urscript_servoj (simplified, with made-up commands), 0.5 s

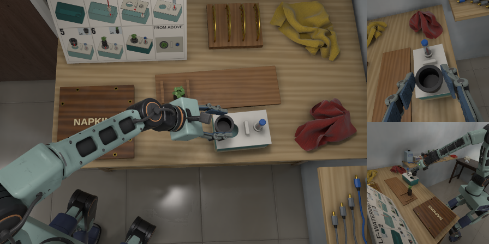R joints -10 21 -27 110 -53 26 -93, 572 -261 184, 39 -59 -71, -83 -56 0, 55. Torso joints 254. Base. Camera 318 -257 1105, 22 10 -97, 42 -91 0
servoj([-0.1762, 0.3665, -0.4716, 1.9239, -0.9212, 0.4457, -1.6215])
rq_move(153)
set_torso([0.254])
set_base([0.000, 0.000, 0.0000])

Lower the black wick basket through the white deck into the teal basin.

servoj([-0.1176, 0.4092, -0.4492, 1.8722, -0.8837, 0.4263, -1.6753])
rq_move(162)
